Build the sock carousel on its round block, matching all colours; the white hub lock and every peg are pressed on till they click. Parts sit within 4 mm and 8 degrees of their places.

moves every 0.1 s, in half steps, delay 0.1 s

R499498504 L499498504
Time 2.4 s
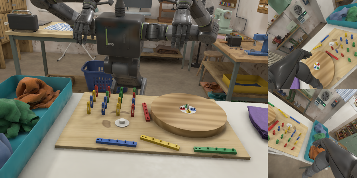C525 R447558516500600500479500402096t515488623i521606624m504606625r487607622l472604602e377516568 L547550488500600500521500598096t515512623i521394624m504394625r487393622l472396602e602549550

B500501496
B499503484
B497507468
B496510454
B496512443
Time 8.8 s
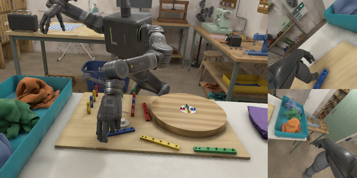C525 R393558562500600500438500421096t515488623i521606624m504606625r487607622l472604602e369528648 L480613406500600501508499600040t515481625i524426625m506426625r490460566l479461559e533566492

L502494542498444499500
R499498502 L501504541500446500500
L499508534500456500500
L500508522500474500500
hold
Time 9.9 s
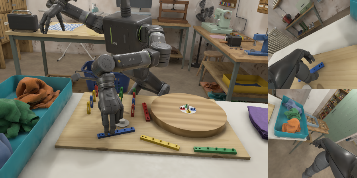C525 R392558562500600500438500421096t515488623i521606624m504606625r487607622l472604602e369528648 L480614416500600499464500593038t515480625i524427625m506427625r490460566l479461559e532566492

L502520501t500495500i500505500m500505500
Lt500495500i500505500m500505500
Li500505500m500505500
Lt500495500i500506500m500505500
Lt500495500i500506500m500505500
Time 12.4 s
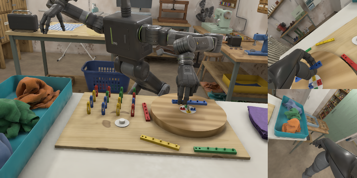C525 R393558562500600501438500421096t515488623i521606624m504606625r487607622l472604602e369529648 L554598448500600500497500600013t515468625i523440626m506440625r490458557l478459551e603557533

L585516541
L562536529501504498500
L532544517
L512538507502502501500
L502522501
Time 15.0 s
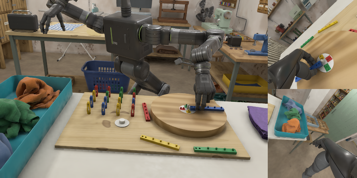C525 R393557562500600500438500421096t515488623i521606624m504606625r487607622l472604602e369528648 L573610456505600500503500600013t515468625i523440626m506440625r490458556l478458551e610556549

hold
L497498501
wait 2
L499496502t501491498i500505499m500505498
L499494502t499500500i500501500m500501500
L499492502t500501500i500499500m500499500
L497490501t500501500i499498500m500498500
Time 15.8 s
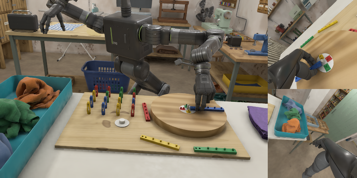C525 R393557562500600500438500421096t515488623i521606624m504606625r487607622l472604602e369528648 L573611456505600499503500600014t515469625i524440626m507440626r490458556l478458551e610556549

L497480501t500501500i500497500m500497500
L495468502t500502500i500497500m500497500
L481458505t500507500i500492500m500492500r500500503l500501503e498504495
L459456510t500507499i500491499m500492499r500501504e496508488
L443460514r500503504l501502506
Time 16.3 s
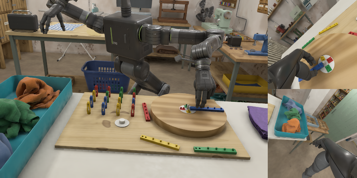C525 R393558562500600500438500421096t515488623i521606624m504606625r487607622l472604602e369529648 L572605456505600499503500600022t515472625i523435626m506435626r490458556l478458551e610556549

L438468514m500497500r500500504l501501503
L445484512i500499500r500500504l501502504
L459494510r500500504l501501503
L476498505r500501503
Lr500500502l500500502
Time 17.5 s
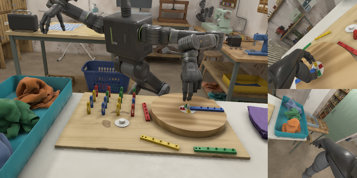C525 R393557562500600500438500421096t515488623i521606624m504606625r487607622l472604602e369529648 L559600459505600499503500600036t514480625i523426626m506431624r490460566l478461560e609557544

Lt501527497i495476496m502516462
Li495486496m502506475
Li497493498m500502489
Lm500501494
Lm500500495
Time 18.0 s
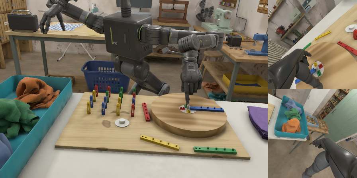C525 R393557562500600500438500421096t515488623i521606624m504606625r487607622l472604602e369529648 L559600459505600499503500600071t515512623i516394624m506457579r490460566l478461560e609557544

L495494502t500495502i500505502
L490488503500502500500t500489502i500511502
L479486504499508497500t500488501i500511501
L467490508500518496500t500488500i500512500
L459496511499528493500i500511500
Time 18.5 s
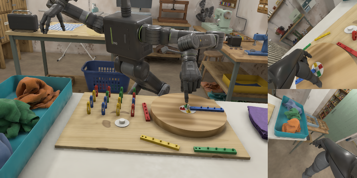C525 R393557562500600500438500421096t515488623i521606624m504606625r487607622l472604602e369529648 L557598460505600499505501600059t515504625i515404626m506456574r490460566l478461560e608557544

L456500512499538491500i500512500
L456502512497544490500t500498498i500512500
L459502511497546490500t500493500i500511500
L461502512496546490500t500488500i500512500
L461504512495546491500t500488500i500511500e495506491
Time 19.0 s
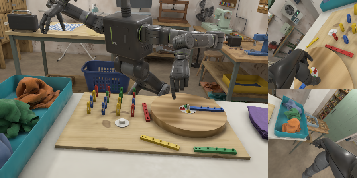C525 R393558562500600500438500421096t515488623i521606624m504606625r487607622l472604602e369529648 L547598462512599495536500593040t516494624i515422625m506456574r490460566l478461560e607557541

L461504512495546491500t500490500i500505500e497508492
L461502510495546491500t500490500i500504500
L461502512494544493500t500491500
L462504513494544493500t500498499i500507499r500500499
L462504513492546493500t500499500i500501500r501500500
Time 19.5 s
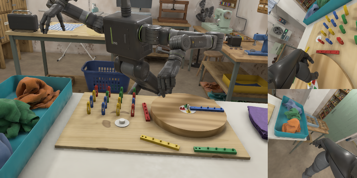C525 R393557562500600500438500421096t515488623i521606624m504606625r487607622l472604602e369528648 L538600464516598485568500573018t516478625i515432626m506457574r490460566l478461560e606557539

L463502511491546494500t500499500i500501500r501500500
L462502513491546494500t500491499i501505499m500500499r500500499l501500499
L462504513491544496500t499498500i499499500m500500501r499500500l501500500
L462504513491546496500t499499500i499498500
L463504511491546496500m500500501l500500501
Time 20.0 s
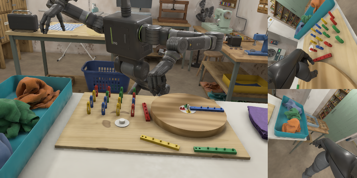C525 R393558562500600500438500421096t515488623i521606624m504606625r487607622l472604602e369528648 L529601467512595473591500542010t515472624i516437625m506457574r490460565l479461559e605557537

L461504512490542498500
L459506511492534499500i500499500
L463508511494524500500
L471510508496514499500
L483508506498506499500
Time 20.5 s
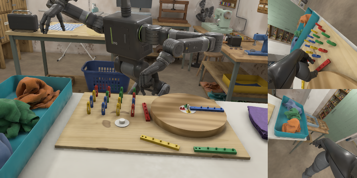C525 R393558562500600500438500421096t515488623i521606624m504606625r487607622l472604602e369528648 L519603469504593463600500510014t515474624i515433625m506457575r490460566l479461560e603558533

L491504505
hold
L499498502
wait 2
L497502501
L498508499
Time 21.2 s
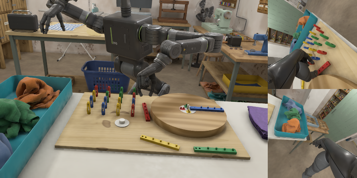C525 R393558562500600500438500421096t515488623i521606624m504606625r487607622l472604602e369528648 L517604469503593462600500508014t515474624i515433625m506457575r490460566l479461560e603558532

L499518502500502500500
L499526502
L499532502
L500534500
L499534502
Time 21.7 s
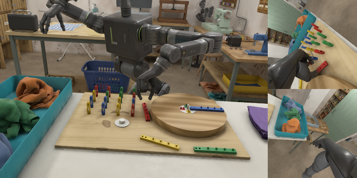C525 R393558562500600500438500421096t515488623i521606624m504606625r487607622l472604602e369528648 L517609469503593463600500508014t515474624i515433625m506457575r490460566l479461560e602558532

L499534502
L499528502
L499522502
L499516502
L502514501
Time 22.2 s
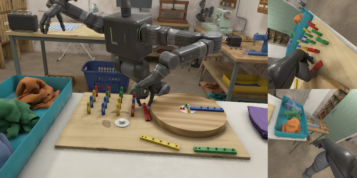C525 R392558562500600500438500421096t515488623i521606624m504606625r487607622l472604602e369528648 L517617469503593463600500507012t514472624i515433625m506457575r490460566l479461560e602558531

hold
Lt501503500
Lt500504501
hold
Lt500505501
Lt500496500i500504500
Lt500495500
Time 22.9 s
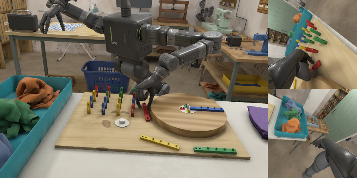C525 R392558562500600500438500421096t515488623i521606624m504606625r487607622l472604602e369528648 L517619469503593462600500507012t515472624i515433625m506457575r490460566l479461560e602558530

L502498501t500495500i500505500
Lt500495500i501505500
Lt500495500i500505500
Lt500497499i500503499
Lt501491497i501509497m500500498r500500498l500500498
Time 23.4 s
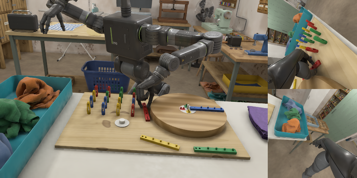C525 R393558562500600500438500421096t515488623i521606624m504606625r487607622l472604602e369528648 L517619469503593462600500508005t515468625i515438626m506457575r490460566l479461560e602558531

Lt502485495i503514495m500500497r500500497l501500497
Lt501490497i501508497
Lt501493498i501506498m500500497r500500497l501499497
Lm500500497r500500497
Li501507498m500500497l500500498
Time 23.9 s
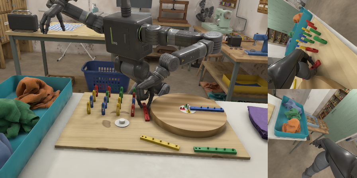C525 R393558562500600500438500421096t515488623i521606624m504606625r487607622l472604602e369528648 L517619469503593462600500508004t515467624i516438625m507456570r490460561l479460555e602558531

L499490502m500500497r500500497l500500498
L499474502e501508503
L499452502500496500500m500500497r500499497l500499498
L500434500500488500500
L500430500500472500500m500500497l500499498
L499438497500452500500
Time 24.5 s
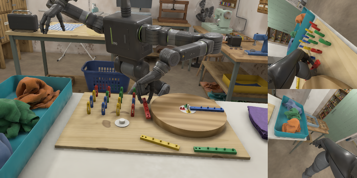C525 R393557562500600500438500421096t515488623i521606624m504606625r487607622l472604602e369529648 L517610469505593463599500513004t515467624i516438625m507456566r490459558l478460553e603558532

L500450496500438500500m500499498r500499499l500499499
L503458493500434500500t501492498i501508498
L512466487500434500500t501491497i501509497m500499499r500499499
L518474481498432499500t501489497i502511497r500499499
L523486479498432499500t501487496i502513496m500500499l500500499
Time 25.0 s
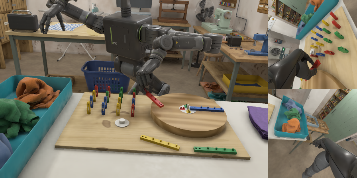C525 R393558562500600500438500421096t515488623i521606624m504606625r487607622l472604602e369529648 L519600468521593469583500555005t515467624i515438625m507455564r490458557l478459552e600558528

L524498477500432500500t501486495i502514495r500499499
L525506476500434500500t501484494i502516494
L525512476501434498500
L527516476501432498500t502484495
L529518475501434498500
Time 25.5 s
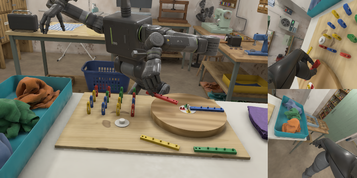C525 R393558562500600500438500421096t515488623i521606624m504606625r487607622l472604602e369529648 L526600462534593485541500591004t515466624i515439625m507455563r490457556l478459551e593559520

L529522477499446497500
L524528484498464499500
L514524493500484500500t501487496i502513496
L505512498500494500500t501492498i501508498
Lt501494498i501506498
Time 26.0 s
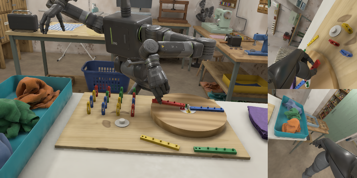C525 R392558562500600501438500421096t515488623i521606624m504606625r487607622l472604602e369529648 L532606458537593499503500600004t515467624i515439625m507455563r490457556l478459551e588561514

hold
Ll501500501
Lr500500501
hold
L501496503
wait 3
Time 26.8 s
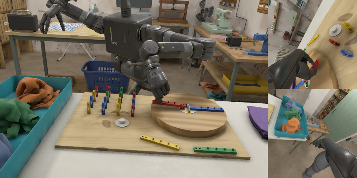C525 R392558562500600500438500421096t515488623i521606624m504606625r487607622l472604602e369529648 L532606458538593499502500600005t515467624i515438625m507455563r490457557l478459552e588562514

L500494504
L500492504
L499494504500502494500
L497500503498502488500e491498490
L497506501500504485500
L497506501499504487500
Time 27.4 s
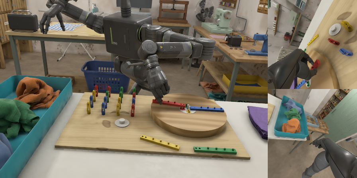C525 R393558562500600500438500421096t515488623i521606624m504606625r487607622l472604602e369528648 L532606458543590498504500600005t516467624i515438625m507455563r490457557l478459552e586561512

L499504502499502491500
hold
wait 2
L499496502
L499494502
L500496500500500496500
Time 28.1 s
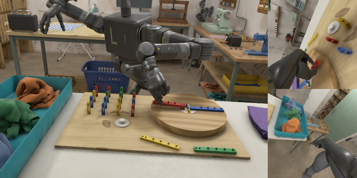C525 R392558562500600500438500421096t515488623i521606624m504606625r487607622l472604602e369528648 L532607458546589498505500600005t516467624i515438625m507455563r490457557l478459552e585562512

L500498500499500491500
L497502501500500489500
L497502501499500491500
L497500501500500494500
hold
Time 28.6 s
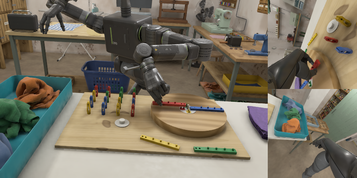C525 R392558562500600501438500421096t515488623i521606624m504606625r487607622l472604602e369528648 L532607457552585497505500600005t516467624i515438625m507455563r490457557l478459552e583562510

hold
L501500503
L501502503
L501506503
L499508502
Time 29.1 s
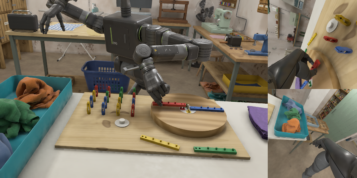C525 R392558562500600500438500421096t515488623i521606624m504606625r487607622l472604602e369528648 L532608457553585498505500600005t516467624i515438625m507455563r490457557l478459552e583563509

L499510502
L499512502
L499510502
L499506502
hold
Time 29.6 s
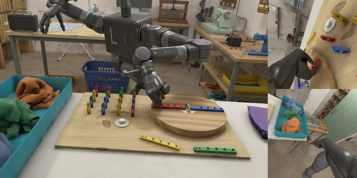C525 R392558562500600501438500421096t515488623i521606624m504606625r487607622l472604602e369528648 L532611457553585498504500600005t516467624i515438625m507455563r490457557l478459552e582563509

Lt499493498m500500501
hold
L501498503
hold
Lt501495499i501505499
Lt500498500i500502500
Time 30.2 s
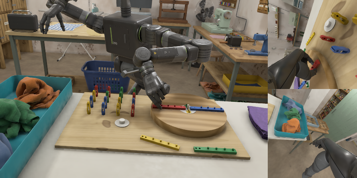C525 R392558562500600500438500421096t515488623i521606624m504606625r487607622l472604602e369528648 L532611457553585498505500600005t515467624i515438625m507455564r490457557l478459552e583563509

Lt500501500i500499500
Lt500501500i500499500
Lt500502500i500498500
Lt500502500i500497500
Lt500507500i500493500m500500501r500501501l500501501
Lt500508500i500490500m500502504r500502503l500501504
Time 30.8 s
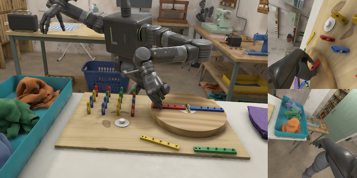C525 R392558562500600500438500421096t515488623i521606624m504606625r487607622l472604602e369528648 L532611457553585498505500600009t515470624i515436625m507455564r490457557l478459552e583563509

Li499490500m499500506r500503504l500501503
Li499492500m499500506r500501506l501502504
L499496502m500500506l501502503
Li500502500l501501503
L499492502i500504500m500500503r500500502
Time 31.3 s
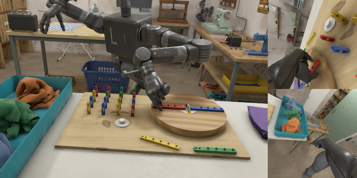C525 R392558562500600500438500421096t515488623i521606624m504606625r487607622l472604602e369528648 L532611457553585498504500600022t515477624i515424625m506456572r490460563l479461557e583563509

L499482502i500504500r500500502l500500502
L499468502
L499452502
L501438503i500501500
L501426503
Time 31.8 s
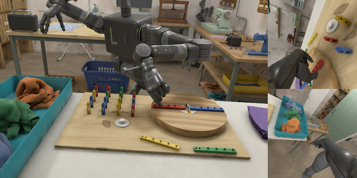C525 R392558562500600501438500421096t515488623i521606624m504606625r487607622l472604602e369528648 L532604457553585498505500600021t515478624i515428625m506456574r490460566l479461559e583562509

L501418503
L499420502e496480494
L499428502
L499448502
L499468502500500500500
